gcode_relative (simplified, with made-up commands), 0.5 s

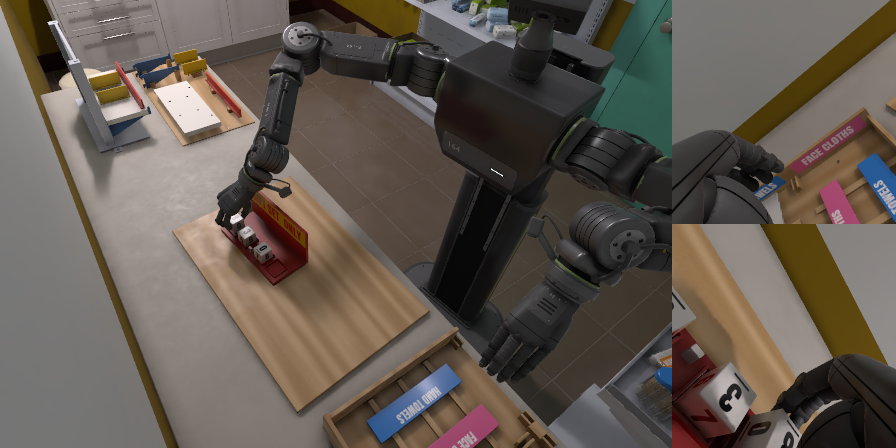R 567 -343 57, 0 -26 -97, 100 1 -1, 27, tips 13 19 104, 20 59 105, 5 59 105, -9 36 47, -18 35 43. L 485 297 276, 0 0 -100, -100 0 0, 81, tips 13 10 103, 18 -89 104, 3 -90 105, -11 -90 102, -24 -88 86. Base. Camera 870 329 828, -47 -48 -74, -75 67 3

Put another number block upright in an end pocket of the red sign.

T1 G91 G1 X-0.1 Y-0.1 Z-9.9 A0.0 B0.0 C0.0 S12.9
T1 M100 (thumb) -1.0 -0.9 0.1
T1 M100 (index) -0.4 -0.6 -0.4
